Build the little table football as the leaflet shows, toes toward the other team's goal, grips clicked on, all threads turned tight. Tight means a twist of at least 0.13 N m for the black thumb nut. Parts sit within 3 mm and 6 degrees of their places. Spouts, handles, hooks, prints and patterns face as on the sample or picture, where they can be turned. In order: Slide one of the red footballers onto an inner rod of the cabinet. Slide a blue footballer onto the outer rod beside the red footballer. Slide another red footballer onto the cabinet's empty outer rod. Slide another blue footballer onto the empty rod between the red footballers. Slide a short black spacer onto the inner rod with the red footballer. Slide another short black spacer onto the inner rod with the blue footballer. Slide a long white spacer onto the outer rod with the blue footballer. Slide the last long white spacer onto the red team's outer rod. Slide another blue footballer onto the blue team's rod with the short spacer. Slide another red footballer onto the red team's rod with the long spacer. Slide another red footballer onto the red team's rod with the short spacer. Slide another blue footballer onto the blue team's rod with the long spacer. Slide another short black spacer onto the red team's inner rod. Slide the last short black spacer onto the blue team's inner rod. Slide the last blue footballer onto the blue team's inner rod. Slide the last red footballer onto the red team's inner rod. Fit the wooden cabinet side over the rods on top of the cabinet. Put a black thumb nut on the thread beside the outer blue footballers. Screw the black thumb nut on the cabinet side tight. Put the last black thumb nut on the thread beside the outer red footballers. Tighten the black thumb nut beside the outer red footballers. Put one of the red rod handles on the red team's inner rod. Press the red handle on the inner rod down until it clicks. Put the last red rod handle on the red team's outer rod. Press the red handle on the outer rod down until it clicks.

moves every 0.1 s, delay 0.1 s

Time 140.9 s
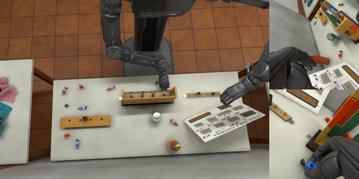C577 R549821331517599503515500401009t513528604i517551605m504549606r490545603l477545592e469748361 L611739294511594468595500531050t512492604i517429605m504429605r490429602l477427592e652676380

R498485504501496499500i500489496m500493497r500496498
R496479510502489499500
R492475518503483499500
R489473523504478500500
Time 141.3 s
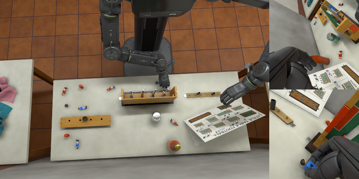C577 R549816332517598505521501402009t514528604i518551605m503548605r489543602l477545592e466747360 L611739294511594468595500531050t512492604i517429605m504429605r490429602l477427592e652676380

R486471525504477500500e468483481
R485469525503476500500e469479479
R484466521502476500500
R484464517502475501500
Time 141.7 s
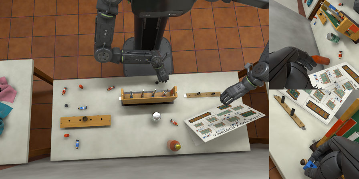C577 R544805341514598513549505413009t514528604i518551605m503548605r489543602l477545592e453740353 L611739294511594468595500531050t512492604i517429605m504429605r490429602l477427592e652676380

R484461512501475501500t500519493r500499499
R484459508501475501500
R485457502501475500500e479460469
R485455497501475500500e481454467
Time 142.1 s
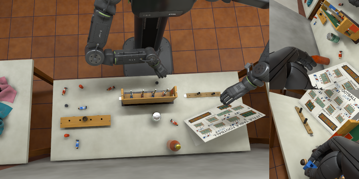C577 R539792344509598517571506430009t514528604i518550605m503548605r489543602l477545592e445730345 L611739294511594468595500531050t512492604i517429605m504429605r490429602l477427592e652676380

R485454491500476500500e483449466
R485452485500476500500
R485452480500476499500
R486451474499475499500
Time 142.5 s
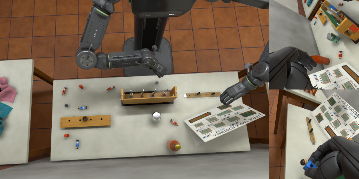C577 R534777340504598519587506452009t513528604i518550605m503548605r489543602l477545592e439713334 L611739294511594468595500531050t512492604i517429605m504429605r490429602l477427592e652677380

R486451469499475499500t499519493
R487452464499475498500
R488455459499476498500
R489459454498477497500
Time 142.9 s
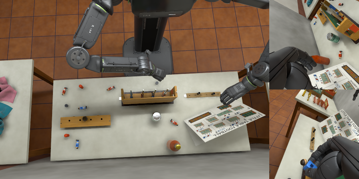C577 R530764331500598518597504475009t513528604i518550605m503548606r489544602l477545592e437696329 L611739294511594468595500531050t512492604i517429605m504429605r490429602l477427592e652677380

R490468451498477496500
R491481451498477495500
R493497460499479494500
R495511473499483495500
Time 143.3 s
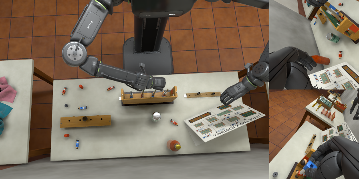C577 R527755315500599516600500501009t513528604i518550605m503548606r489544602l477545592e438684326 L611739294511594468595500531050t512492604i517429605m504429605r490429602l477427592e652677380

R497517486499489496500
hold
R499506500
hold
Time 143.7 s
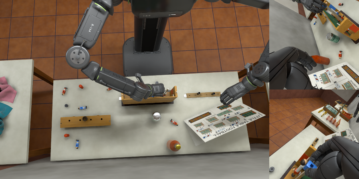C577 R526759309502599516599496514009t513528604i518550605m503548606r489544602l477545592e440691327 L611739294511594468595500531050t512492604i517429605m504429605r490429602l477427592e652677380

hold
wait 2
R499502500500498500500
R499504500500496500500
R499506500500494500500
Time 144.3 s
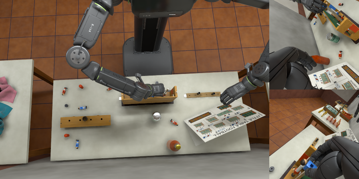C577 R526760309502599516599496515009t513528604i518550605m503548606r489544602l477545592e440692327 L611739294511594468595500531050t512492604i517429605m504429605r490429602l477427592e652677380

R499506500500494500500
R498506500500495500500
R499506500
R499505501
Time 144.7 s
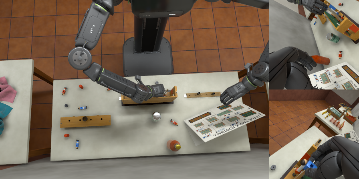C577 R526762309501599516598496521009t513528604i518550605m503548606r489544602l477545592e442694326 L611739294511594468595500531050t512492604i517429605m504429605r490429602l477427592e652677380

R499505501500500500500
R499505501
R499505501
R499505501t498519493i499488496r501499500
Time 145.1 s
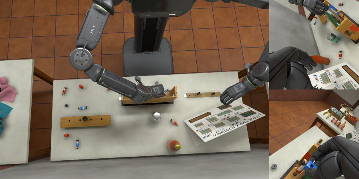C577 R526764309500599516598496521009t513528604i518550605m503548606r489544602l477545592e442695326 L611739294511594468595500531050t512492604i517429605m504429605r490429602l477427592e652677380

R499504501
R499503501
hold
hold
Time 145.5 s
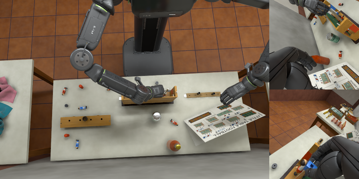C577 R526765309500599516598496521009t512528604i517550605m503549606r490544602l477545592e442696326 L611739294511594468595500531050t512492604i517429605m504429605r490429602l477427592e652677380

hold
R498503502495500500500t499518494i500490496
R498507502489501499500t499515494i500491496m500494497r500499500e495495501
R498509503483502498500t499514495i500492497e491491502
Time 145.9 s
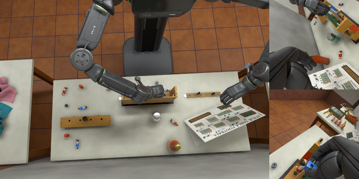C577 R526766309501599512598497521009t512528605i517550605m503549606r490544602l477545592e442696327 L611739294511594468595500531050t512492604i517429605m504429605r490429602l477427592e652677380

R498508504479502497500t498513495e490488502
R498507504477502497500t498512496m500495497e492486501
R498507504476502496500t498511497r500498499
R498508505476501496500t498510497i500492498
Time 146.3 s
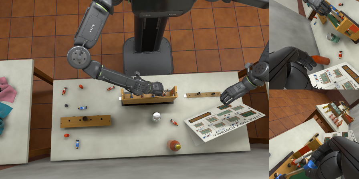C577 R526769309503600490598499519009t512528604i517551605m503549606r490545603l477545592e439693327 L611739294511594468595500531050t512492604i517429605m504429605r490429602l477427592e652677380

R499508506476501496500m501494498
R499508506476501496500
R499508505476502496500
R498509504475502496500i500494498
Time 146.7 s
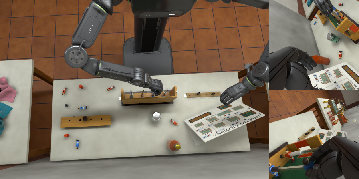C577 R526771310507593464598500518010t511527604i517550605m503549606r490543602l477545592e435696330 L611739294511594468595500531050t512492604i517429605m504429605r490429602l477427592e652677380

R498509504475502496500t501510497
R498509504475502496500
R498510503475503496500 L499499501
R498514503477503496500
